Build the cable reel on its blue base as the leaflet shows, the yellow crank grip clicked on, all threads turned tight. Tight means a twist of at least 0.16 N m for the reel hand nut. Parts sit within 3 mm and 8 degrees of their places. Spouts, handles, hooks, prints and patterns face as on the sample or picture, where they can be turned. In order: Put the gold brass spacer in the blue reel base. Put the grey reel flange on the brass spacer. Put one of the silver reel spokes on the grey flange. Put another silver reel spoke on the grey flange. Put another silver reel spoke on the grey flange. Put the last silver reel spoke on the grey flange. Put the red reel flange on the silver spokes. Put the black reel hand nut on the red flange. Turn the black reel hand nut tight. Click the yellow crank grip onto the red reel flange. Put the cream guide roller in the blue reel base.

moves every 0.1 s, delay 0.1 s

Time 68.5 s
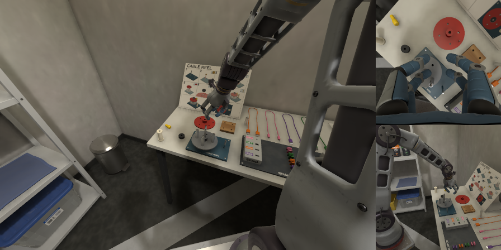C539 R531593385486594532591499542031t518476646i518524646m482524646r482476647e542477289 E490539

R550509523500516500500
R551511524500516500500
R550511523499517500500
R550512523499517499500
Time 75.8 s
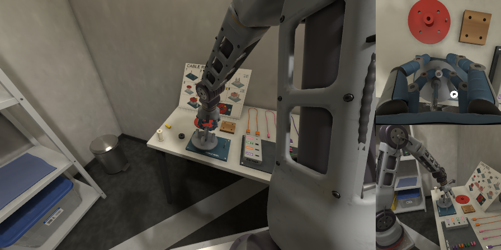C539 R526609382509593534598498480031t518477646i518524646m482513648r482487648e534481298 E490539

hold
hold
Rm500515500r500486500
Rm500515499r500485499
Rm500515499r500485499
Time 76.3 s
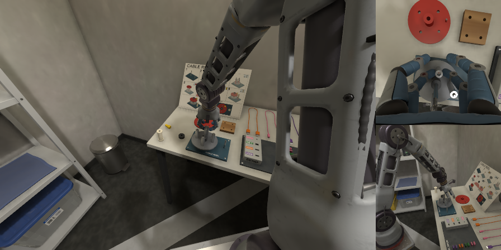C539 R526609382509594534598498480031t518477646i518524646m482517648r482484647e534481298 E490539

Rm500510499r500489500
Rm500501500r500498500
Rm500497500r500502500
Rr500504500
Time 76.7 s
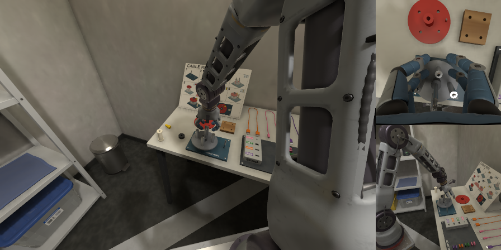C539 R526609382509593534598498480031t518476646i518524646m482528647r482472647e534481298 E490539

hold
Rm500498499
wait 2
R499496501t500496500i500504500m500503500r500497500
R500492503501499500500t500494500i500506500m500505500r500495500
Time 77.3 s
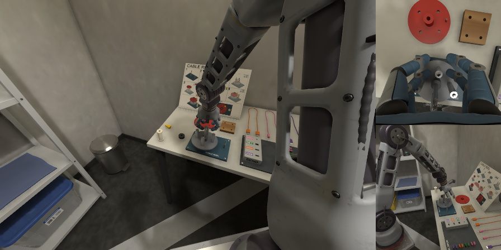C539 R526609382509593534598498480031t518476646i518524646m482524646r482476647e534481298 E490539

R500492510501497500500
R501496520501496500500m500503500
R502503533502494500500
R503507543504492500500
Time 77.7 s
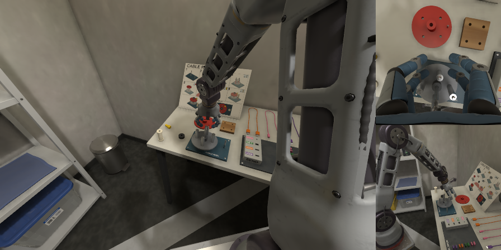C539 R526607386508593536599498483043t518471646i518529646m482529646r482471647e535482299 E490539

R502510550505490501500
R502510552505489501500
R502511547504490501500
R502511537504492501500
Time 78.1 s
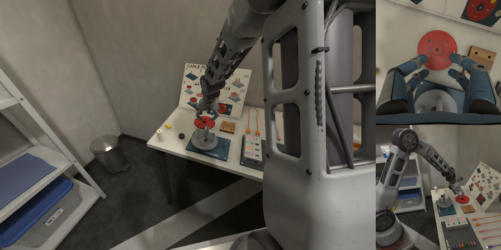C539 R527610406502591541600499497043t518471646i518530646m482529646r482471647e535489311 E490539

R501511523503494501500
R501510512
R501506505501499500500
hold
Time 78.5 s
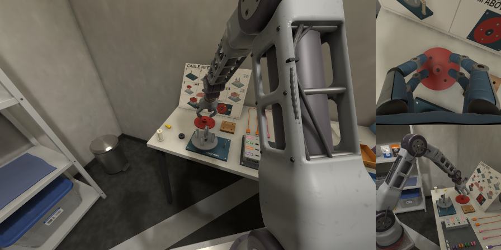C539 R527615417498590544600500505043t518471646i518530646m482529646r482471647e536495320 E490539

hold
hold
hold
R499503500
R499507500
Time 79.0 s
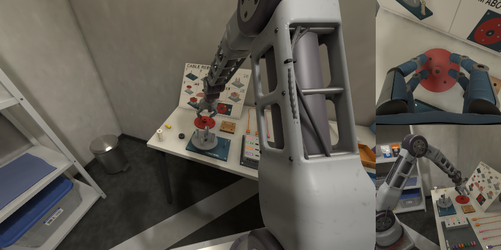C539 R527615418498589545600500505043t518471646i518530646m482529646r482471647e537495320 E490539

R498513500
R498516500
R499515500
R500510500
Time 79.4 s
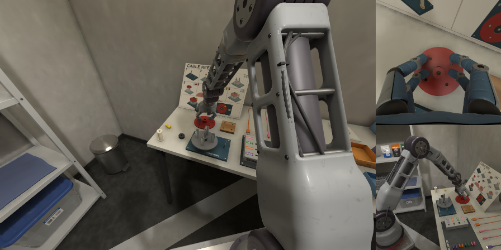C539 R526621418498589545600500505043t518471646i518530646m482529646r482471647e536497323 E490539

hold
hold
hold
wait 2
Rm500487500r500513500
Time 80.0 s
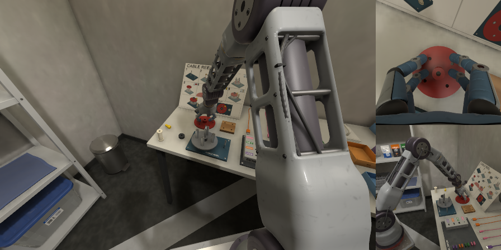C539 R526622418498589545600500505043t518471646i518530646m482529646r482471647e536499324 E490539

hold
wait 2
Rm500494499r500508498
Rm500491498r500511497
Rm500488498r500514496
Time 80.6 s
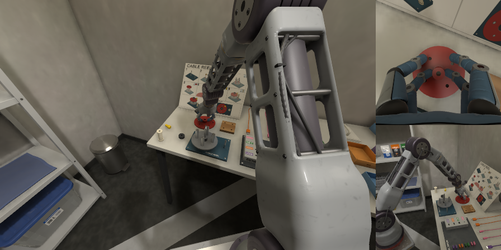C539 R526622418498589545600500505043t518471646i518530646m482519647r482480647e536499324 E490539

Rm500486497r500516495
Rm500483495r500517494
Rm500481493r500519492
hold
hold
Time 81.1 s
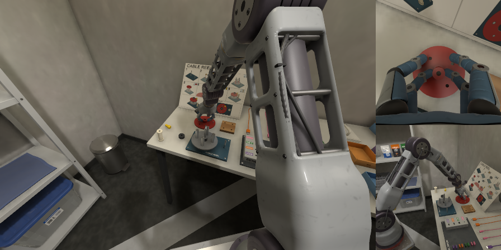C539 R526622418498589545600500505043t518471646i518530646m482519648r482482647e536499324 E490539

R500495500500499500500
R499488499500498500500
R499476498501495500500
R499466495500492500500
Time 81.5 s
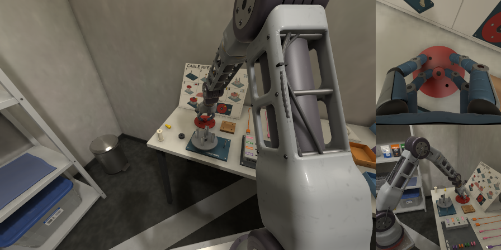C539 R526620417497589545600500507043t518471646i518530646m482519648r482482647e536497323 E490539

R499460491500490501500
R497460486500489501500
R496463479500488500500
R495465472500487500500
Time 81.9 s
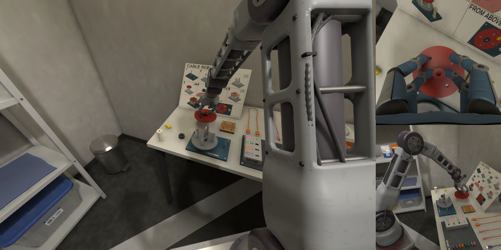C539 R526605414491589545598500519043t518471646i518530646m482519648r482482647e538490313 E490539

R495469465500487500500
R495472461500487500500
R494477456499486500500
R493480452499485500500
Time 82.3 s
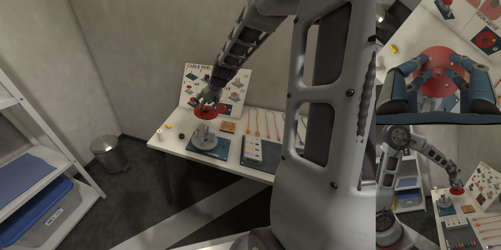C539 R523592400483589543593500537043t518471646i518530646m482519648r482482647e540481297 E490539

R493484451500486500500
R494490454500487500500
R495498464499489500500
R496506474499491500500
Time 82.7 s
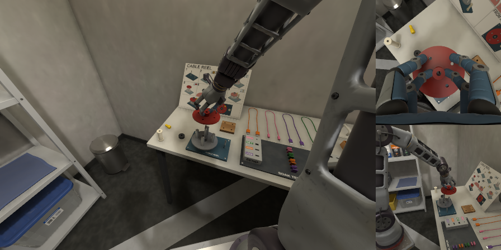C539 R520585380475589539584499555043t518471646i518530646m482519648r482482647e542474280 E490539

R498510485499494500500
R499511493500496500500
R500508498
R500503499499499500500
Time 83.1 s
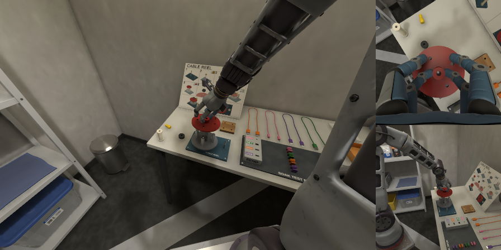C539 R519589373472589536578500563043t518471646i518530646m482519648r482482647e542474277 E490539

hold
hold
hold
R500502499501501499500
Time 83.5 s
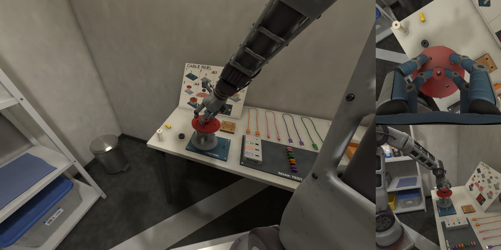C539 R519590372471589535577500563043t518471646i518530646m482519648r482482647e542474278 E490539

R500505498502502498500
R500508498501501498500
R501511498
R501512499
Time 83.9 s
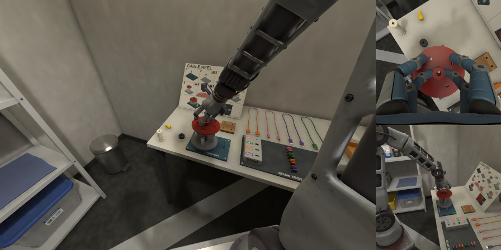C539 R519592372474589536578498562043t518471646i518530646m482519648r482482647e542474278 E490539

R500512500
R500513501
R500513500
R500511500
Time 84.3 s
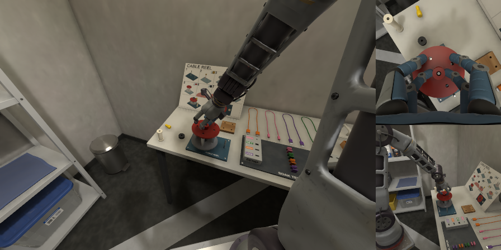C539 R519597372474589536578498562043t518471646i518530646m482519648r482482647e542475282 E490539

R500508500
R500507500
R500505499
R500502500
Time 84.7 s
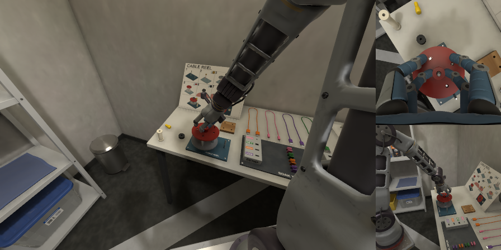C539 R519601372474589536578498562043t518471646i518530646m482519648r482482647e541476285 E490539

hold
Rm500496498r500503499
Rm500494496r500505498
Rm500492495r500507497
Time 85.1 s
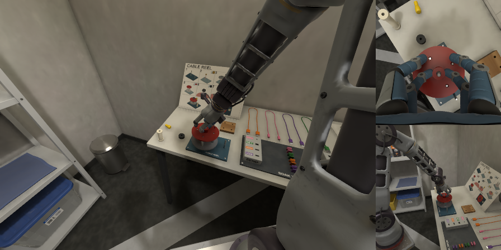C539 R519601372474589536578498562043t518471646i518530646m482519648r482481647e541476285 E490539

Rm500489494r500510496
Rm500487494r500512496
Rm500485495r500514495
hold
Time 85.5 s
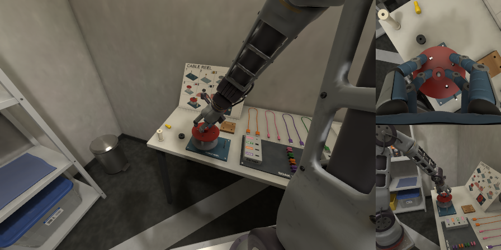C539 R519601372474589536578498562043t518471646i518530646m482519646r482481647e541476285 E490539

Rm500500501r500499500
Rm500517499r500482500
Rm500515498r500482499
Rm500515497r500482499
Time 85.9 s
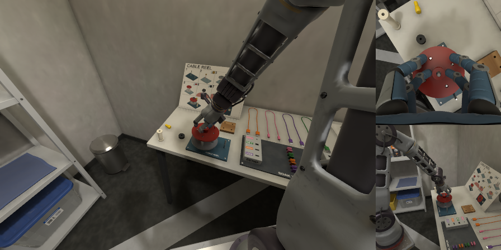C539 R519601372474589536578498562043t518471646i518530646m482526646r482473647e541476285 E490539

Rm500506500r500496500
Rm500500502r500503500
Rm500497502r500506500
hold
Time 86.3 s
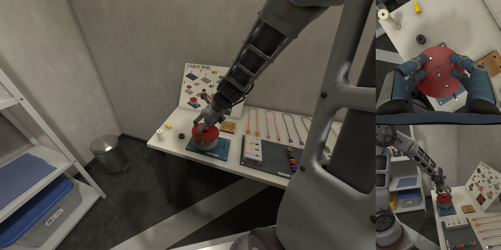C539 R519601372474589536578498562043t518471646i518530646m482534646r482465647e541476285 E490539

hold
hold
R499495500t500497500i500502500
R498489501498499499500
R493485503497498497500t500498500i500502500
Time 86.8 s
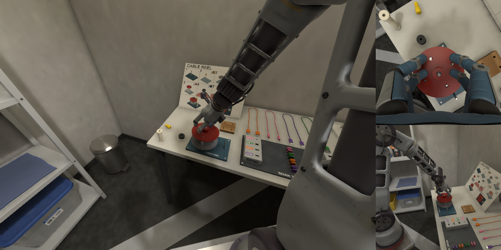C539 R519600372474590536578498562045t518469646i518530646m482532646r482468646e541476285 E490539

R486487506495498496500
R474493511493498494500
R465502516491497493500
R458512519490495492500
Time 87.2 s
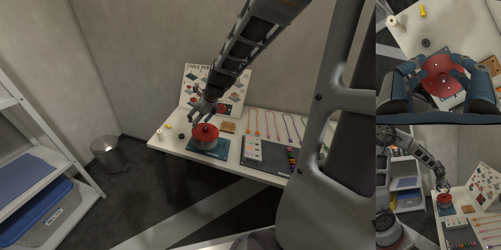C539 R511596375479594528576498565048t518468646i518532646m482532646r482468646e539476285 E490539

R457518519489495491500
R461525517489495491500
R468530513490495492500
R477535509491496492500
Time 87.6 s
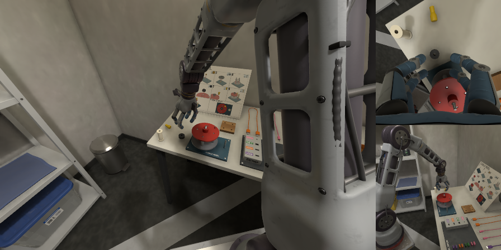C539 R495604382490599511571499571048t518468646i518532646m482532646r482468646e528484301 E490539

R484535506492496493500
R492528504494497495500
R497518502497498496500
R499509500499499498500
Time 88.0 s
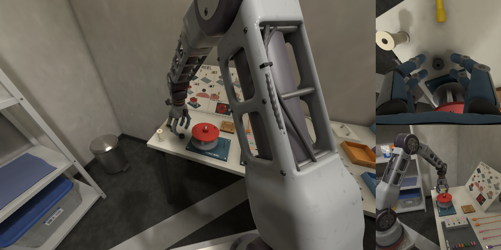C539 R490617384499600501567500574048t518468646i518532646m482532646r482468646e519495315 E490539

hold
hold
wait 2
R500503500
R500507500
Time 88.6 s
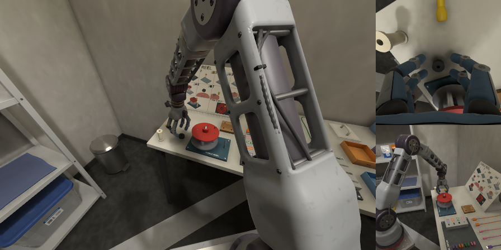C539 R489618384500600500567500575048t518468646i518532646m482532646r482468646e518496316 E490539

R499513500
R499516500
R499515501
R500510500
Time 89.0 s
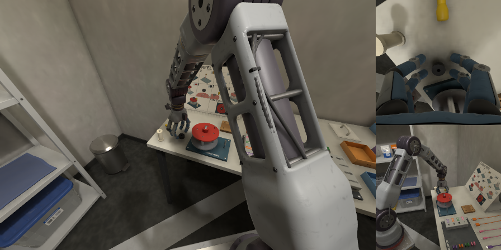C539 R489623384500600500567500575048t518468646i518532646m482532646r482468646e517498318 E490539

R500505500
hold
hold
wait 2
Rm500486500r500514500
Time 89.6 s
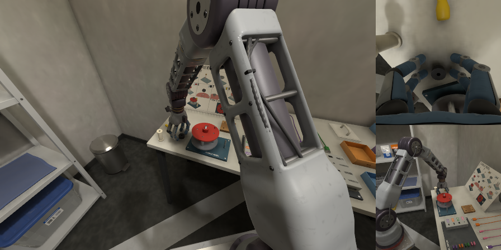C539 R489626384500600500567500575048t518468646i518532646m482532646r482468646e516499320 E490539

hold
hold
Rm500492500r500508500
Rm500488499r500512498
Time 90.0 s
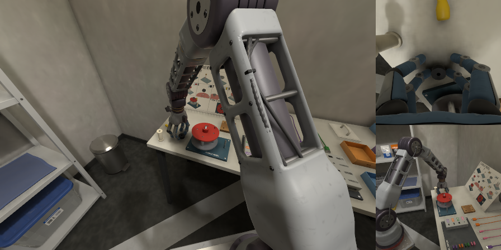C539 R489626384500600500567500575048t518468646i518532646m482523647r482477647e516499320 E490539

Rm500483497r500516496
Rm500479495r500520494
Rm500476492r500523492
Rm500474489r500526490
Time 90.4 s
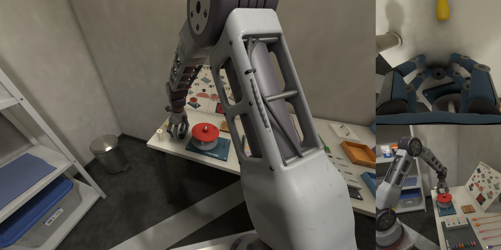C539 R489625384500600500567500575048t518468646i518532646m482522649r482478648e516499320 E490539

hold
hold
R500495499500496500500
R499488499500489500500
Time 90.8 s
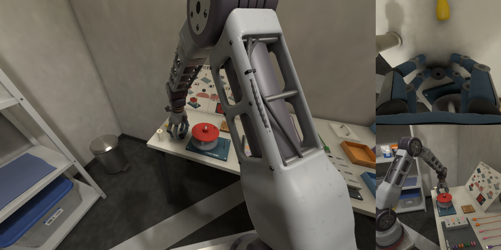C539 R489625384500600500566500575048t518468646i518532646m482521648r482478648e516499320 E490539

R498479497500475500500
R498474494500460500500
R500471492500452500500
R502473491499450500500
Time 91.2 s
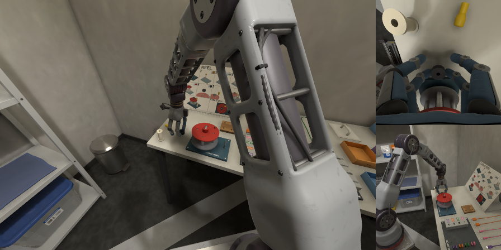C539 R489616382500600501530500596048t518468646i518532646m482521648r482478648e517495315 E490539

R504474490499449500500
R507474490500449500500
R510475490500449500500
R513476489500448500500
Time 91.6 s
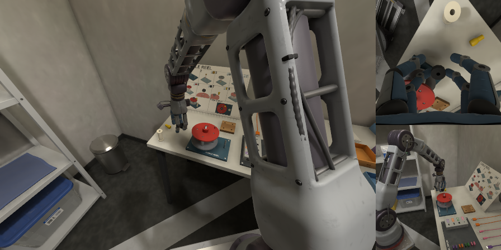C539 R491606378500600500459500591048t518468646i518532646m482521648r482478648e521489308 E490539

R515477490500449500500
R517478490500451500500
R520480491500451500500
R524481491500449500500
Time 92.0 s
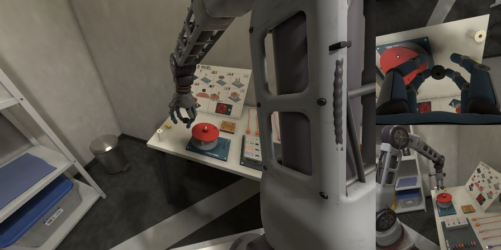C539 R497596374500600500409500541048t518468646i518532646m482521648r482478648e526484300 E490539

R527483491500448499500
R528485491500448499500
R529487493500448500500
R529490494500448500500
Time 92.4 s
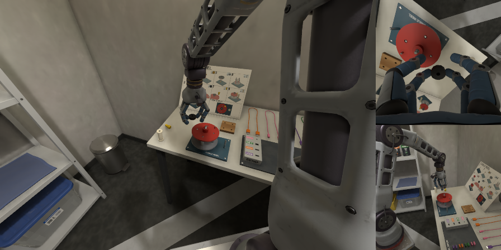C539 R508589370500600500405500469048t518468646i518532646m482521648r482478648e532479293 E490539

R527493495500452499500
R524496496500457499500
R519501497500464499500
R514504498500470500500
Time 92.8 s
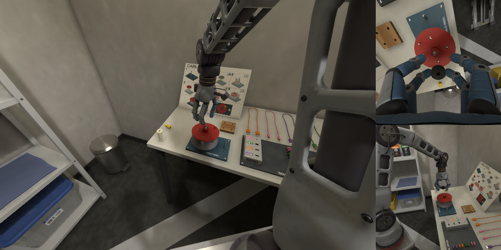C539 R519587368500600500444500417048t518468646i518532646m482521648r482478648e536477288 E490539

R511507500500473500500
R508510501500475500500
R505511502500477499500
R502509502500481499500
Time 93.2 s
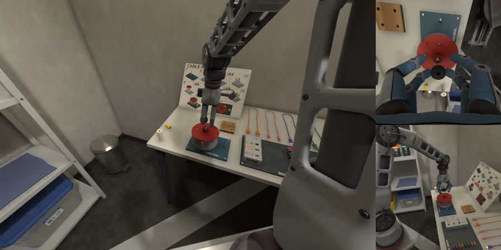C539 R523590368500600500479500402048t518468646i518532646m482521648r482478648e538477289 E490539

R500505502500489500500
R500502501
hold
hold
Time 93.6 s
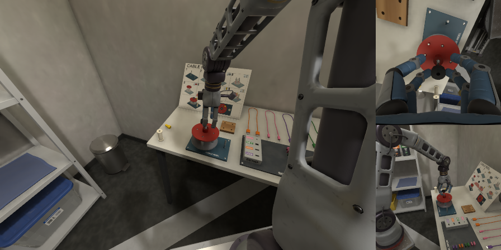C539 R524592369500600500493500400048t518468646i518532646m482521648r482478648e538478291 E490539

hold
R502502500
R505504500
R506507500
R505508500
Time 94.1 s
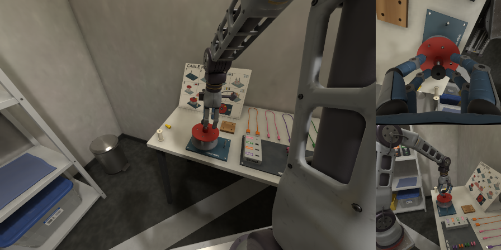C539 R525593369500600500493500400048t518468646i518532646m482521648r482478648e538478291 E490539

R503508500
R502507500
R501506500
R500504500
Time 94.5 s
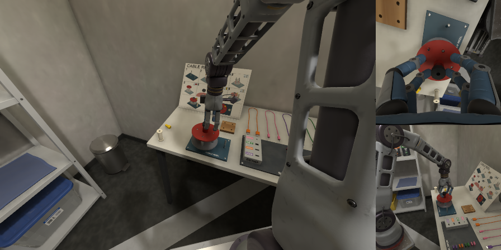C539 R526596369500600500493500400048t518468646i518532646m482521648r482478648e538479293 E490539

hold
hold
hold
R500501498500513500500
R499501496500529500500
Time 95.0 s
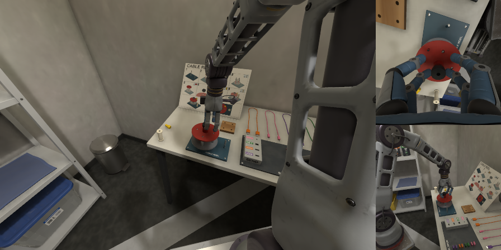C539 R526597369500600500491500400048t518468646i518532646m482521648r482478648e538479293 E490539

R497501494500545500500
R495501493500556500500
R493500493500561500500
R492500494500562500500
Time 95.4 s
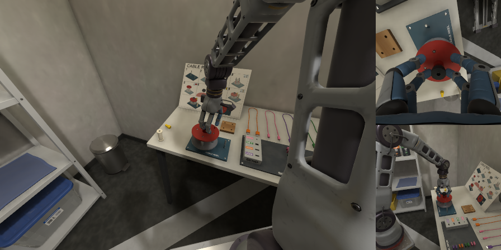C539 R525597366500600500431500428048t518468646i518532646m482521648r482479648e538478291 E490539

R491501497500563500500
R490501499500563500500
R490501501500563500500
R490501503499562500500
